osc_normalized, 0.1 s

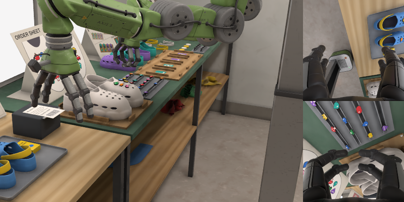R 558 -168 109, 17 10 -98, -85 51 -10, 22, tips 19 -19 131, 18 19 131, -18 18 130, -18 -19 131. L 414 594 227, 0 -1 -100, 97 -26 0, 126, tips 18 74 147, 18 -74 147, -18 -74 147, -18 74 147. Base. Camera -87 1448 626, 28 -89 -36, -95 -32 4

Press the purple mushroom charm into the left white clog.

[0.028, -0.096, -0.040, 0.008, 0.024, 0.100, 0.66, 0.000, 0.000, 0.000, 0.000, 0.000, 0.000, 0.000, 0.000, 0.000, 0.000, 0.000, 0.000, 0.000, 0.000, 0.000, 0.000, 0.000, 0.000, -1.00, 0.000, 0.000, 0.000, 0.000, 0.000, 0.000, 0.000, 0.000, 0.000, 0.000, 0.000, 0.000, 0.000, 0.000, 0.000]
